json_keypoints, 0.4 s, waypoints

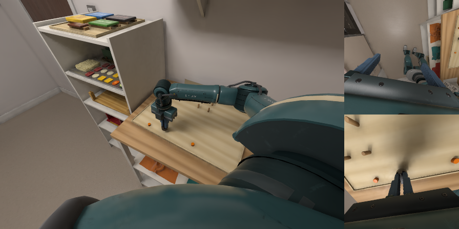R 468 -255 58, 0 0 -100, -91 -41 -1, 9. L 328 296 493, 0 0 -100, 0 -100 0, 110. Base. Head -34 46. Camera 96 -46 565, 58 -39 -72, -56 -83 0
{"right": {"points": [467.5, -255.6, 178.1, 481.2, -249.4, 58.1, 454.9, -261.2, 58.0]}, "left": {"points": [328.3, 295.6, 613.2, 328.4, 230.6, 493.2, 328.4, 360.6, 493.2]}, "base": [0.0, 0.0, 0.000], "head": [-0.599, 0.797]}

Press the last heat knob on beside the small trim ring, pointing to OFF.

{"right": {"points": [466.7, -256.5, 247.7, 476.3, -252.1, 127.8, 458.1, -260.2, 127.7]}, "left": {"points": [328.3, 295.6, 613.2, 328.3, 230.6, 493.2, 328.3, 360.6, 493.2]}}
